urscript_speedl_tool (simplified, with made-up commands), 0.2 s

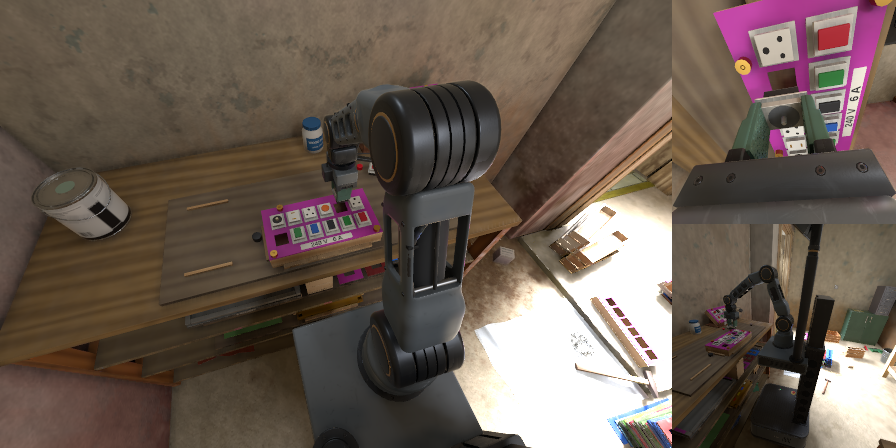R 13 538 491, 0 100 0, 28 0 -96, 36. Base. Camera 677, 0 82 57, 100 0 0

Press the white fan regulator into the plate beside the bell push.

speedl(in_tool([0.000, 0.004, 0.092, 0.00, 0.00, 0.00]), a=5)
rq_move(184)
set_base([0.000, 0.000, 0.00])
